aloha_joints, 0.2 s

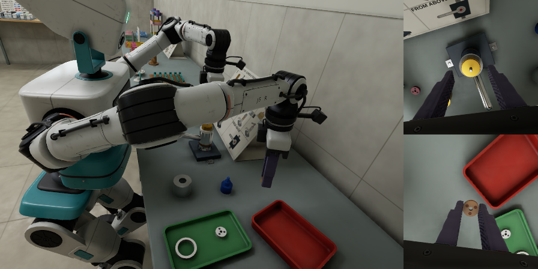R joints 125 26 -122 69 121 -86 49, 570 -220 126, 8 -2 -100, -28 -96 -1, 28. L joints 129 19 -104 88 126 -92 67, 427 61 165, -1 0 -100, 5 -100 -1, 62. Torso joints 217. Base. Camera 329 -649 530, 10 84 -53, 99 -6 9
[2.246, 0.333, -1.822, 1.538, 2.207, -1.601, 1.175, 0.49, 2.188, 0.462, -2.136, 1.198, 2.110, -1.498, 0.861, 0.22, 0.217, 0.000, 0.000, 0.000]

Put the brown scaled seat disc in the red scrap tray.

[2.246, 0.336, -1.823, 1.541, 2.203, -1.594, 1.178, 0.49, 2.118, 0.486, -2.154, 1.051, 2.067, -1.508, 0.830, 0.00, 0.216, 0.000, 0.000, 0.000]
